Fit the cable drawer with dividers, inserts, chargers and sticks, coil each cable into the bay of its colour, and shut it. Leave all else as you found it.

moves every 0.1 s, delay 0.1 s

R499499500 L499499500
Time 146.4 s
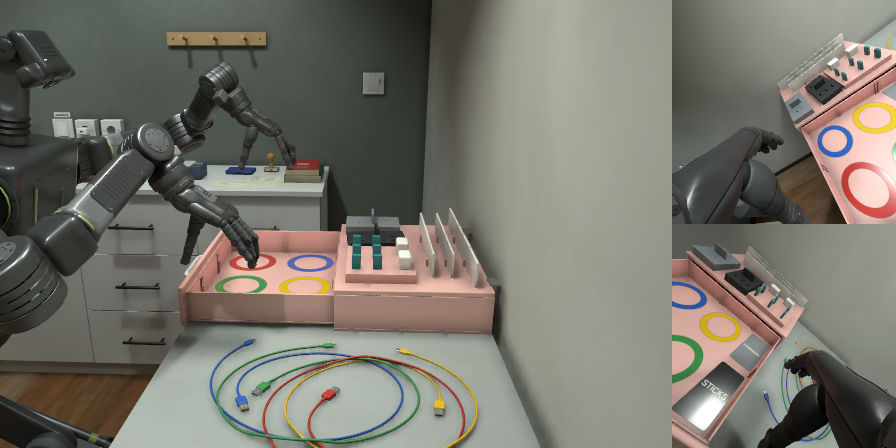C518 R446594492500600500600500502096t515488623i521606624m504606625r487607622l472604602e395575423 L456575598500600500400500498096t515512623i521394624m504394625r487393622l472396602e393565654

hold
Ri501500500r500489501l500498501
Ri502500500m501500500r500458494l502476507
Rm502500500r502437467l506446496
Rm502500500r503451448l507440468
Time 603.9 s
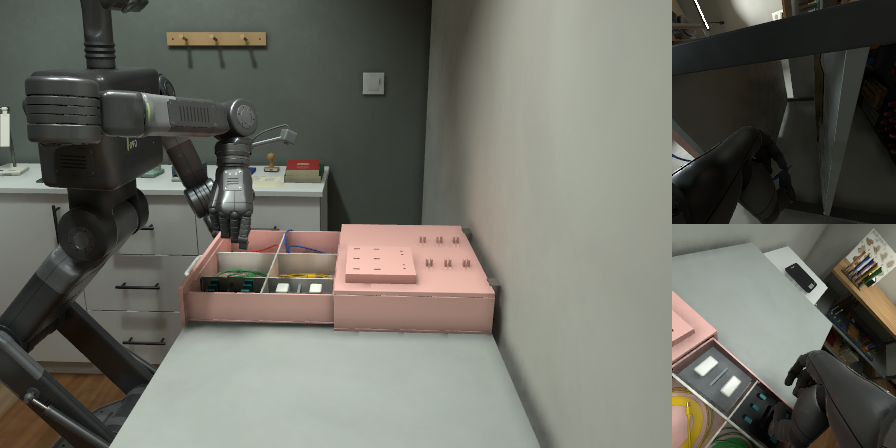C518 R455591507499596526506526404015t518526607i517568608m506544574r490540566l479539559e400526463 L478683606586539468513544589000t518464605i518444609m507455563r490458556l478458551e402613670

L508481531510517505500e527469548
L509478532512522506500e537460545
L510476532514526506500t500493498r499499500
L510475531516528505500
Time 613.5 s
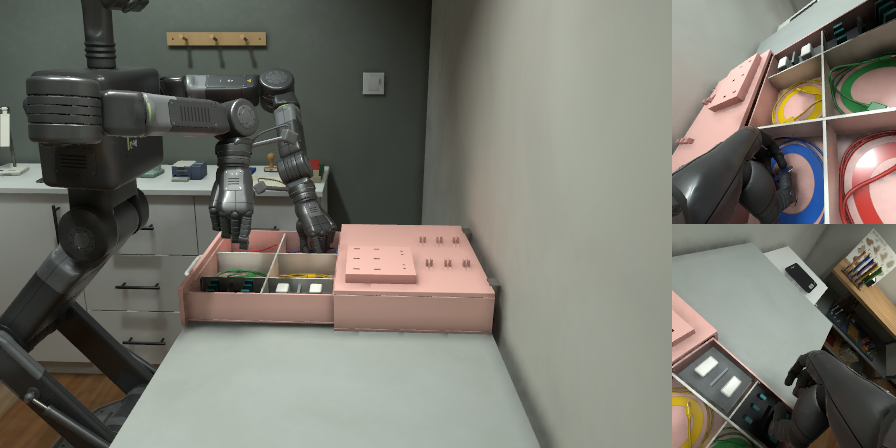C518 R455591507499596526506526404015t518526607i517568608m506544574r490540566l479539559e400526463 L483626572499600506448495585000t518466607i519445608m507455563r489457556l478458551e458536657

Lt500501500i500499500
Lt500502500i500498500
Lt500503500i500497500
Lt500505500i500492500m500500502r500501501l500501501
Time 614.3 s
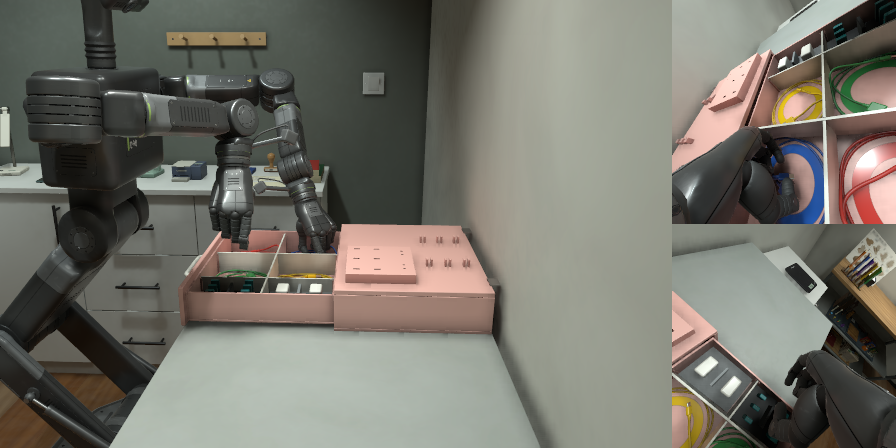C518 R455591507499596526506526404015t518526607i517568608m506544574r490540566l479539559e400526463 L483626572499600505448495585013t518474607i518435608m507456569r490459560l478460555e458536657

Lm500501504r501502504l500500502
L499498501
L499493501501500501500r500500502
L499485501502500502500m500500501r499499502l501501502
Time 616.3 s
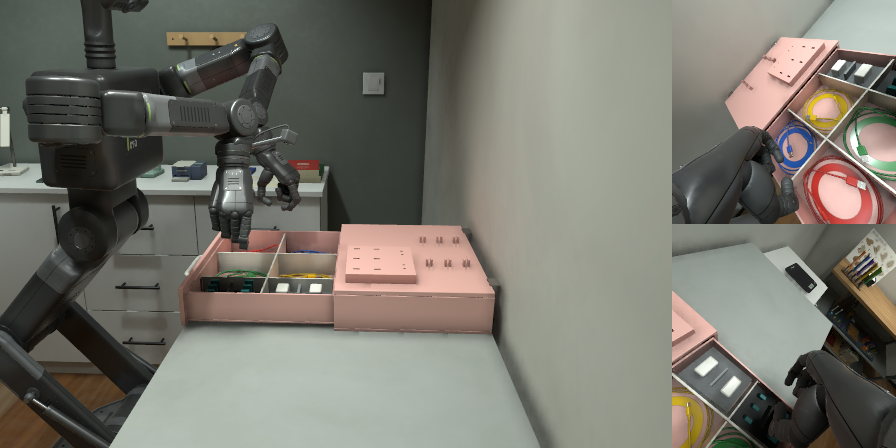C518 R455591507499596526506526404015t518526607i517568608m506544574r490540566l479539559e400526463 L463597579483598505406483530011t518472606i517434608m507457574r490460566l479461560e452508655

hold
L493499501500496499500t500495500i501505500
L486500502500490499500
L476502503500482499500i501505500e504509488
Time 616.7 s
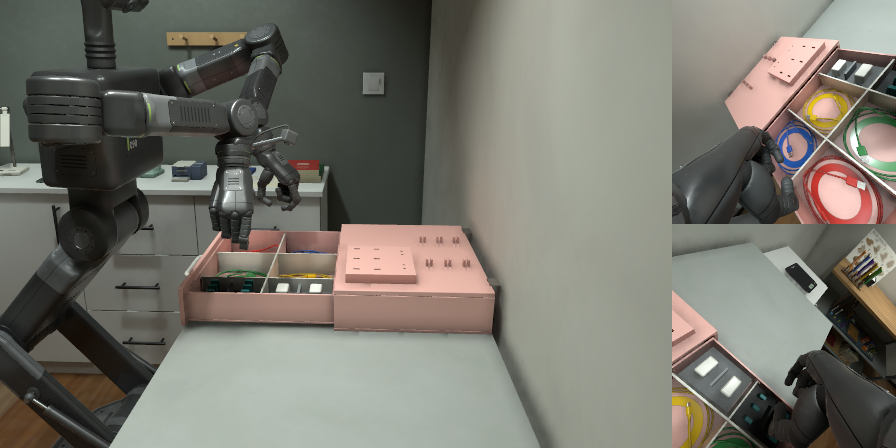C518 R456591507499596526506526404015t518526607i517568608m506544574r490540566l479539559e400526463 L462597579483598505406483529010t518471606i518435608m507457574r490460566l479461560e452508654

L468503504500476499500i500505500e506513484
L462505505500471498500t499499500i500505500
L460505505500469498500t499498500i500505500
L458506505501468498500t500497500i501505499
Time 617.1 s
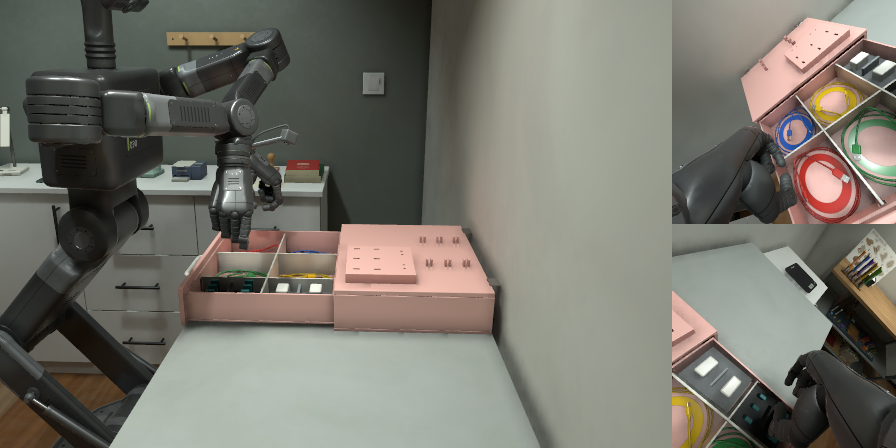C518 R456591507499596526506526404015t518526607i517568608m506544574r490540566l479539559e400526463 L449599580485599499401485494002t518467606i518443608m507457574r490460566l479461560e454511644

L458505505501468498500t500496500i501505499
L458504505501468498500e500517462
L458505505500468499500t500497500i500502500e504536469
L458505505501468499500t500497500e507554475
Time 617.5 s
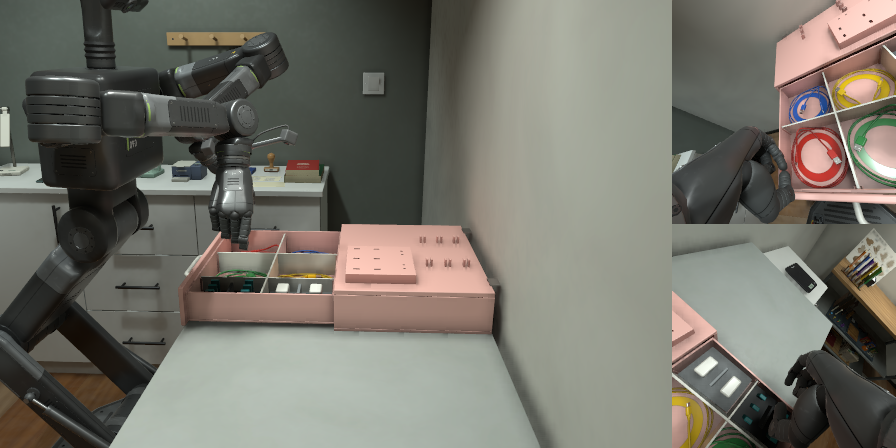C518 R455591506499596526506526404015t518526607i517568608m506544574r490540566l479539559e401526463 L433601582489599494413488453000t517463606i519448607m507457574r490460566l479461560e454518630

L460507505501469499500t500496500e504564477
L464513504501472499500t500496500i500501500e499566479
L471521503501477499500t500499499i500502499e495564484
L481533502501485499500t501498498i501504498m500500498r500500498l500499498e493564493
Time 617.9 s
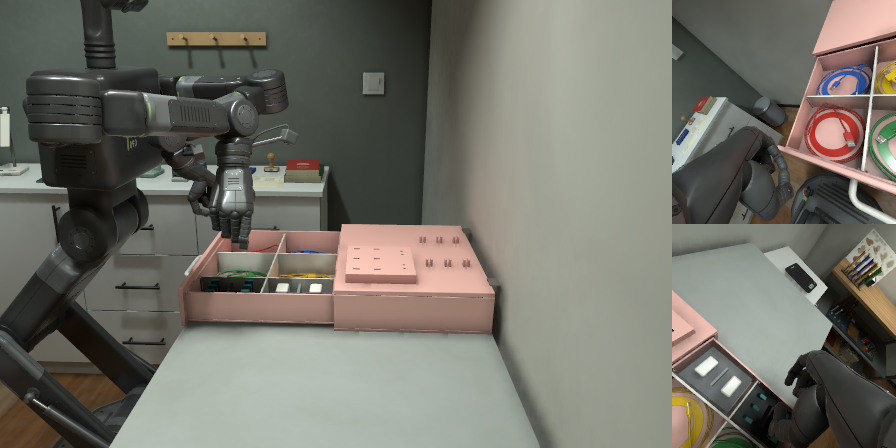C518 R455591507499596526506526404015t518526607i517568608m506544574r490540566l479539559e401526463 L420604583493599492435489425000t517460607i519448608m507457574r490460566l479461560e455537624

L491540502500492499500m500500497r500500497l501500497e492556501
L496537502m500500497l501500497e492542504
L499526502i500502499m500500497r500500497l500500498e494526504
L499513501m500500497l500499498
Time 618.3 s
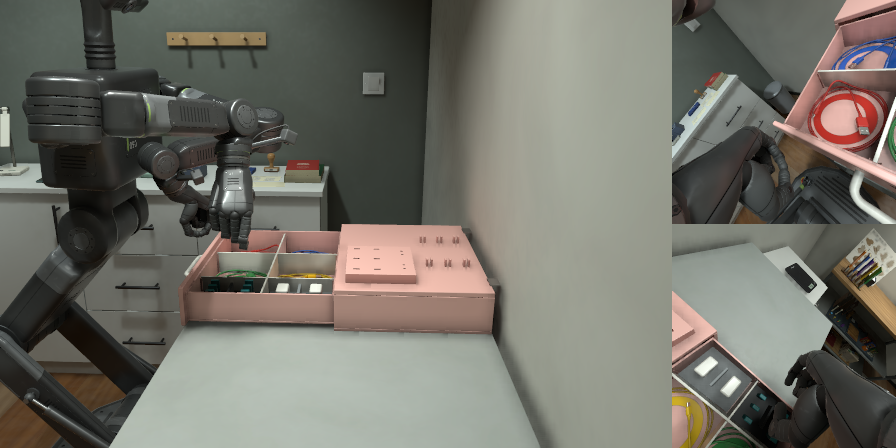C518 R455591507499596526506526404015t518526607i517568608m506544574r490540566l479539559e401526463 L415620584495600492446490416000t518460606i520449608m507457571r490460564l479461557e451561623

Lr500499498
L500500500
Lr500499499
Lt500498499
hold
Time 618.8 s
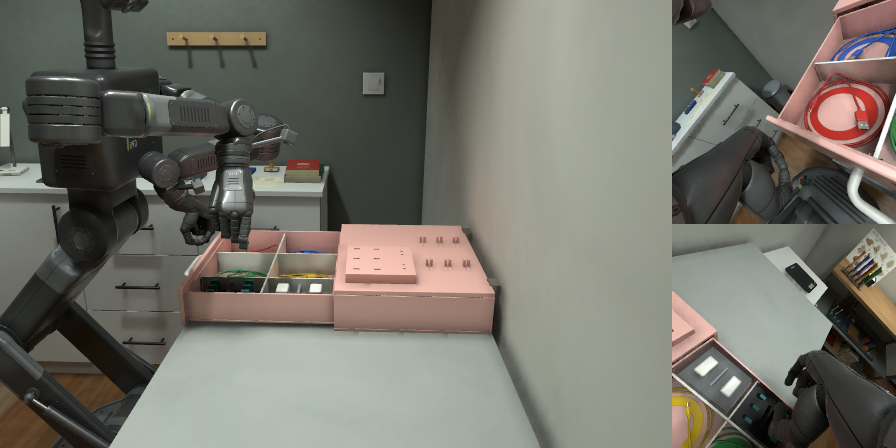C518 R455591507499596526506526404015t518526607i517568608m506544574r490540566l479539559e401526463 L415622583495599491446490416000t518461606i519449608m507457569r490459561l479460555e451562623

hold
L501499501
L503499501
L508500501500500501500i500501499
L512500501t500499499e502501509
L517499501e503501512
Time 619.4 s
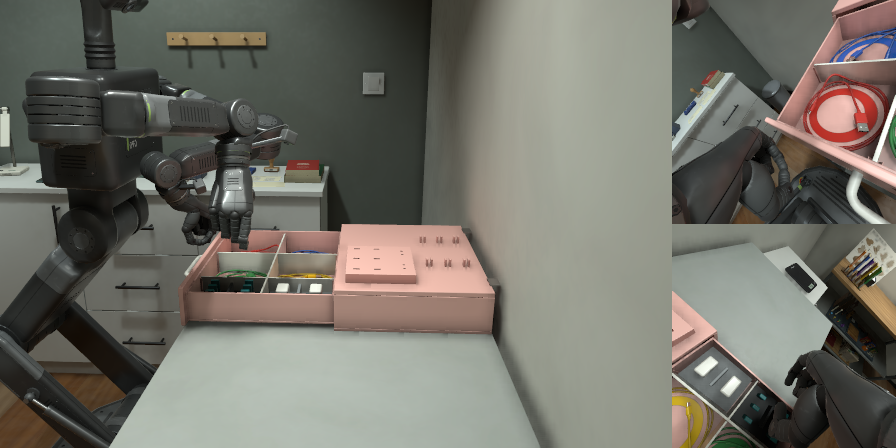C518 R455591507499596526506526404015t518526607i517568608m506544574r490540566l479539559e401526463 L416622583494599492446490416000t518461606i519449608m507457569r490459561l479460555e452561624

L522499500e504499513
L529500500
L536500500e508478512
L541500499e510464509
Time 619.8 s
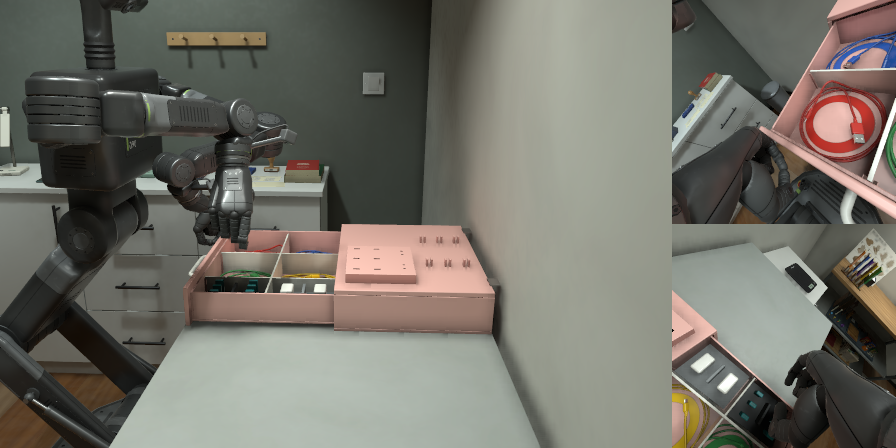C518 R455591507499596526506526404015t518526607i517568608m506544574r490540566l479539559e401526463 L424622583494599492446490416000t517461606i519449607m507457568r490459561l479460555e453561629

L543500499e509459507
L544500499e506470507
L543500499
L543500500
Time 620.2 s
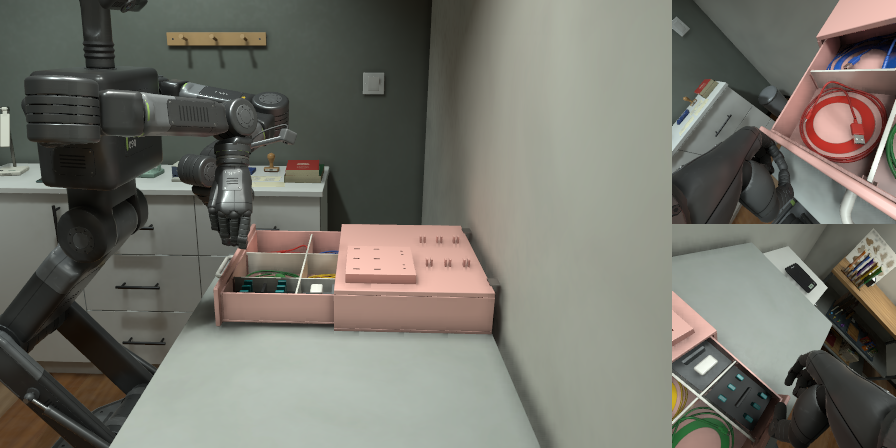C518 R455591507499596526506526404015t518526607i517568608m506544574r490540566l479539559e401526463 L439622582495600492446490416000t517461606i519449607m507457568r490459561l479460555e456548632

L543500500
L543500499
L544500499
L543500499
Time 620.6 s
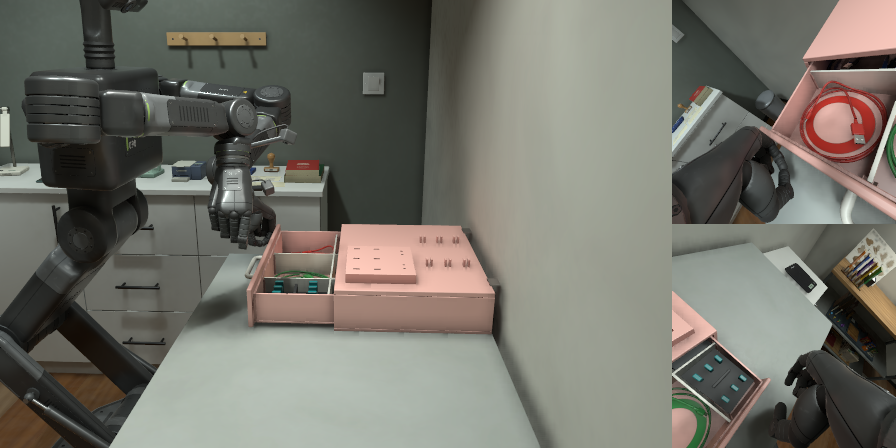C518 R455591507499596526506526404015t518526607i517568608m506544574r490540566l479539559e401526463 L454622582495600492446490416000t517461606i519449607m507457568r490459561l479460555e457545635

L542500500
L542500500
L543501500
L541501499
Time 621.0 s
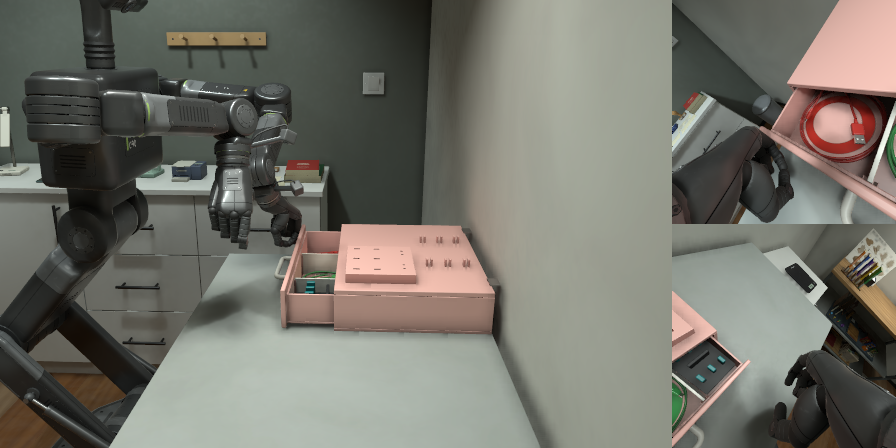C518 R455591507499596526506526404015t518526607i517568608m506544574r490540566l479539559e401526463 L470622581495600492446490416000t517461606i519450607m507457568r490459561l479460555e457544636

L537500500e499507498
L529500500
L521500501
L512501501
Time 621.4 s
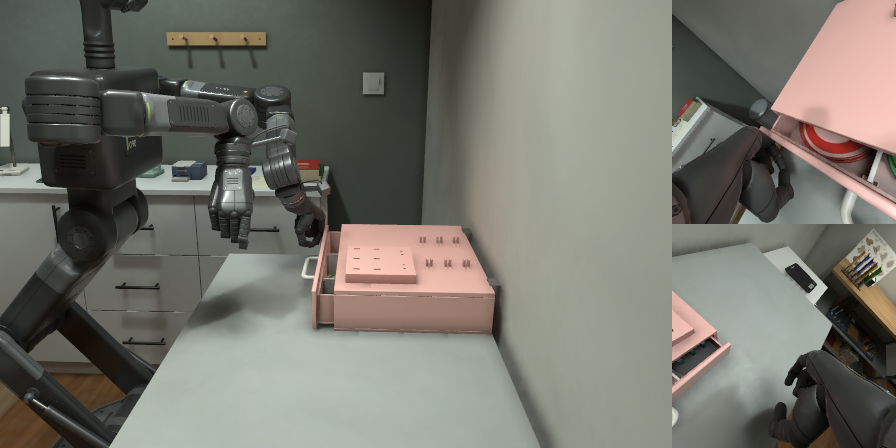C518 R455591507499596526506526404015t518526607i517568608m506544574r490540566l479539559e401526463 L483622580495600492446490416000t517461606i519450607m507457568r490459561l479460555e457545635

hold
hold
hold
hold
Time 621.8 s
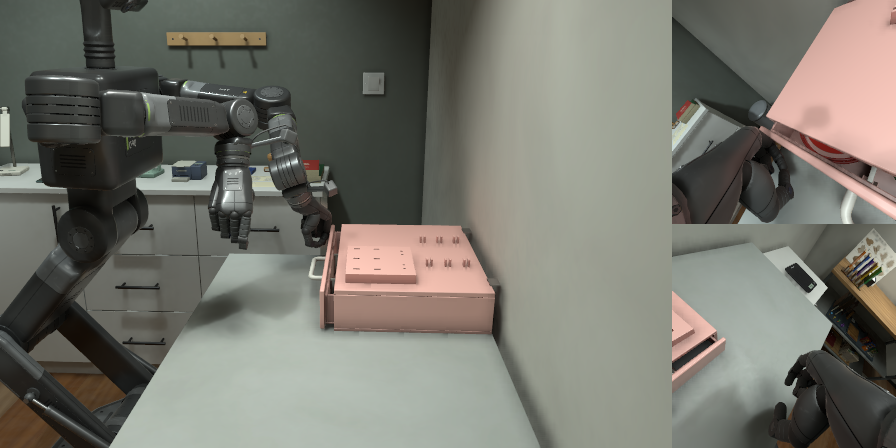C518 R455591507499596526506526404015t518526607i517568608m506544574r490540566l479539559e401526463 L486622580495600492446491416000t517461606i519450607m507457568r490459561l479460555e457545634

L503500501
L505500501
L507500501
L508500501
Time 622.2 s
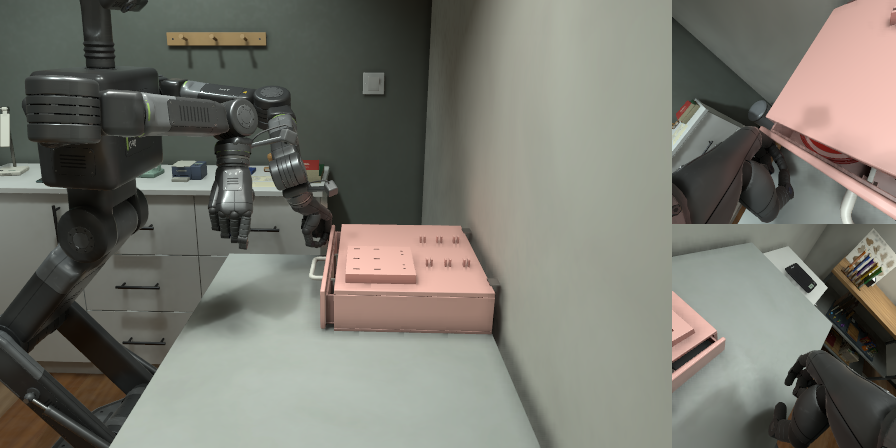C518 R455591507499596526506526404015t518526607i517568608m506544574r490540566l479539559e401526463 L487622580495600492446491416000t517461606i519450607m507457568r490459561l479460555e457545634

L508500501
L508500501
L508500501
L509500501
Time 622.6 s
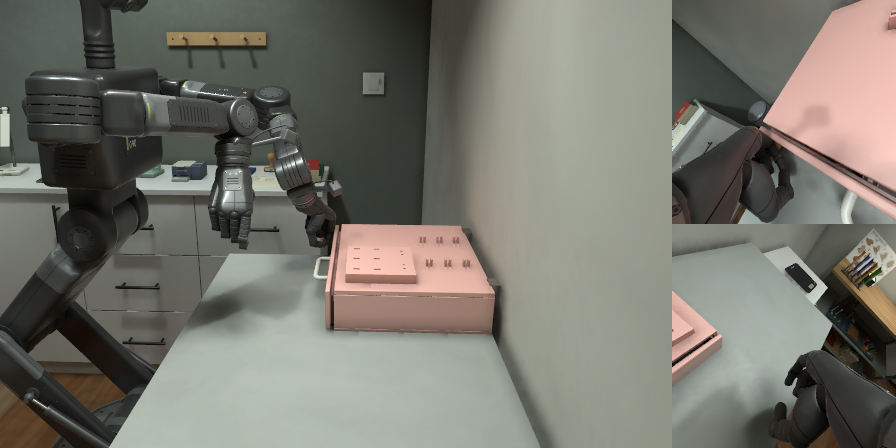C518 R455591507499596526506526404015t518526607i517568608m506544574r490540566l479539559e401526463 L489622580495600492446490416000t517461606i519450607m507457568r490459561l479460555e457546634

L508500501
L508500501
L511500501
L501500501500500500500
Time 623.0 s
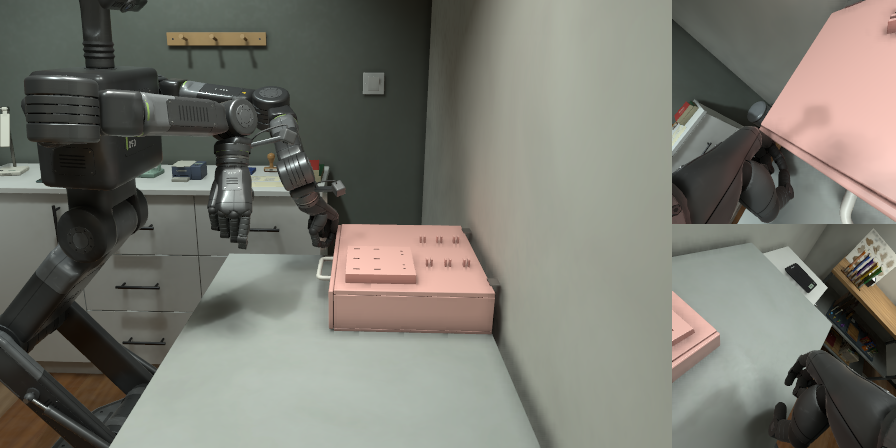C518 R455591507499596526507526404015t518526607i517568608m506544574r490540566l479539559e401526463 L490622580495600492447490416000t517461606i519450607m507457568r490459561l479460555e457546633

L501500501500501501500i500499500
hold
hold
hold
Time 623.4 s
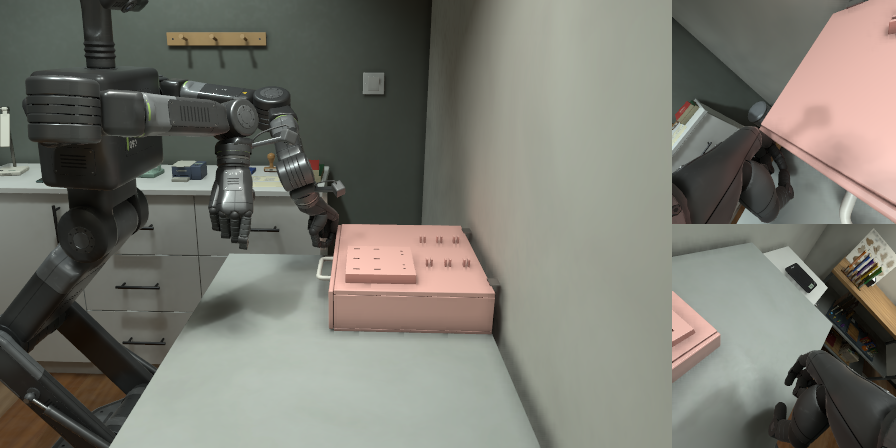C518 R455591507499596526506526404015t518526607i517568608m506544574r490540566l479539559e401526463 L490622580496600492447491416000t517461606i519449607m507457568r490459561l479460555e457546633

hold
L495499502499501502500
L487497502t500502500i500497500m500500501r500500501l500500501
L475490502t500508500i499489500m500500502r500500502l501501502
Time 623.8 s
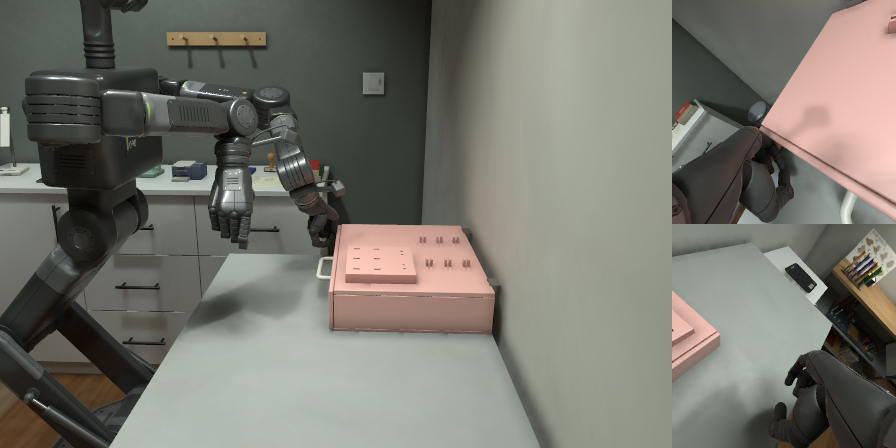C518 R455591507499596526506526404015t518526607i517568608m506544574r490540566l479539559e401526463 L489622580495600491447490416000t517461606i519448607m507457568r490459561l479460555e457545634

L466480502500501501500t500512501i498484501r500500503l500501504
L461467503t500511502m499500505
L461459503t500506500i499494500r500500502l500500502
L465456503e500469505
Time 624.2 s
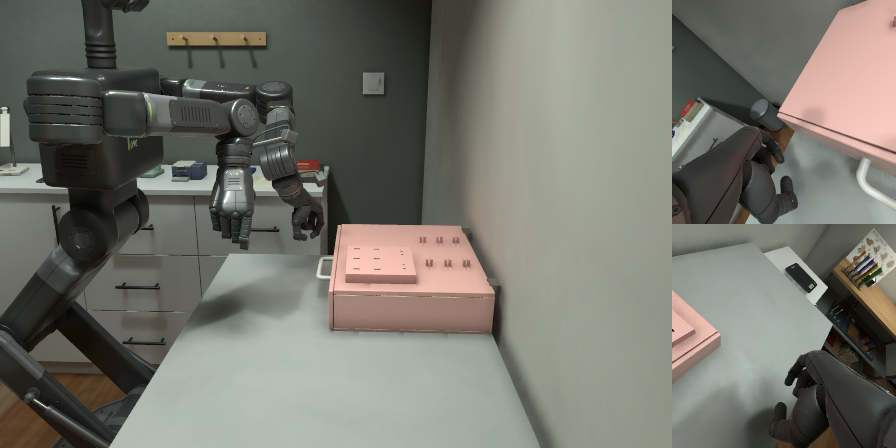C518 R456591507499596526506526404015t518526607i517568608m506544574r490540566l479539559e400526463 L479615581494599491446489417012t517472607i518434608m506457571r490459564l478461559e458541638

L468459503t500500499r500501501e499466502
L475466502r500501501e498471501
L482477502t500499500i500501500e497476498
L490487501
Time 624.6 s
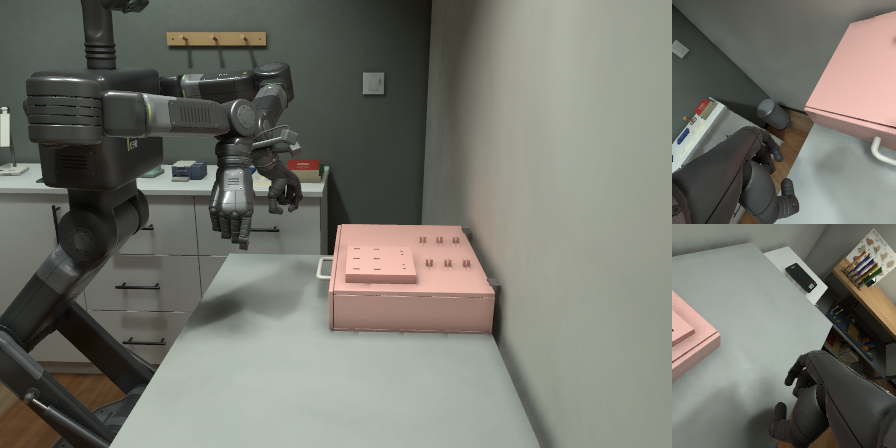C518 R455591507499596526506526404015t518526607i517568608m506544574r490540566l479539559e400526463 L465599582494599491446490417014t517474606i517432608m506457574r490460566l478461559e457527640

L495496502
hold
hold
hold
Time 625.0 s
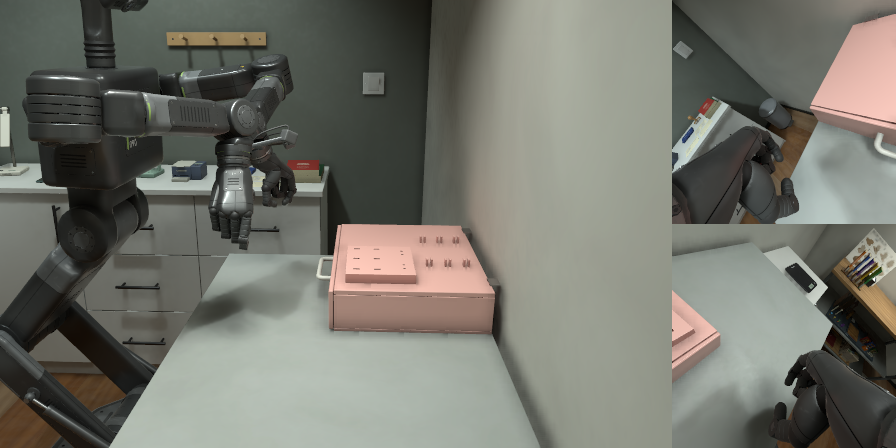C518 R456591507498596526506526404015t518526607i517568608m506544574r490540566l479539559e401526463 L464597582494599491446489416013t517473606i517433608m506457574r490460566l478461559e457525639

hold
hold
hold
hold
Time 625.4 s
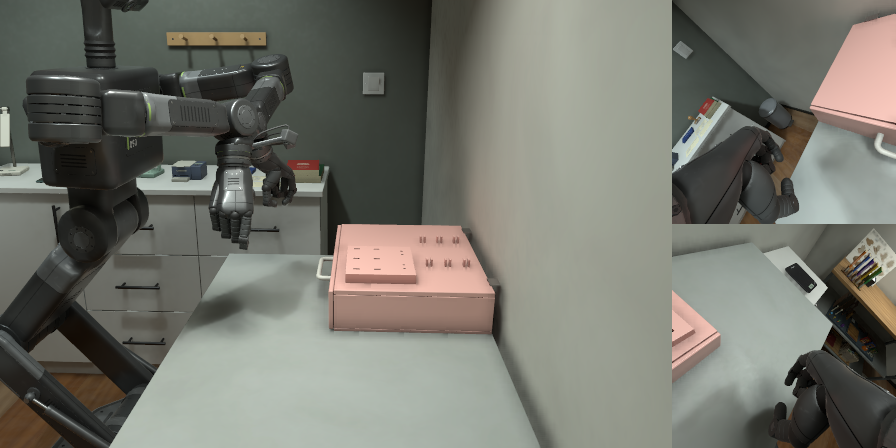C518 R455591507499596526506526404015t518526607i517568608m506544574r490540566l479539559e400526463 L464597582494599491446489416013t517473606i517433608m506457574r490460566l478461559e457525639

hold
hold
hold
hold
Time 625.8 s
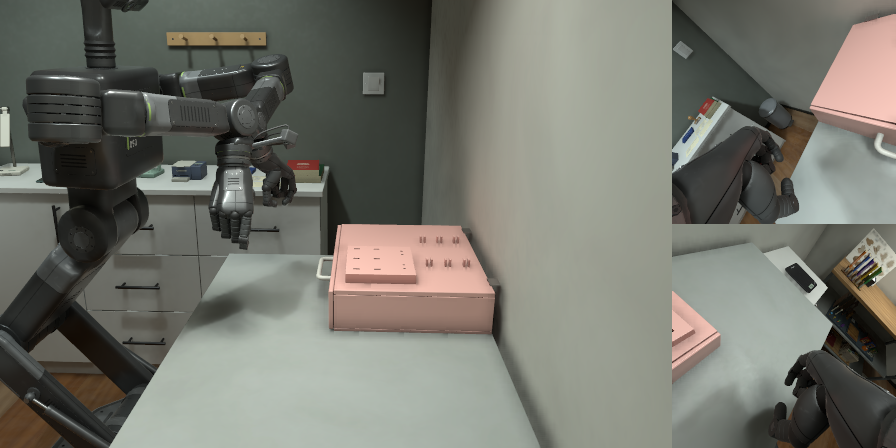C518 R455591507499596526506526404015t518526607i517568608m506544574r490540566l479539559e400526463 L464597582494599491446489416013t517473606i517433608m506457574r490460566l478461559e457525639

done
